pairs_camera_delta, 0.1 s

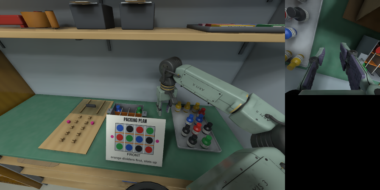R 115 84 545, 2 80 60, -97 15 -17, 38. Base. Camera 526, 0 -80 -60

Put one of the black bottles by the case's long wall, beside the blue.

position x=+48 y=+16 z=-18 rotation rx=-0.5 ry=+6.9 rz=+5.8 | base forward=+0 left=+0 turn_left=+0.0
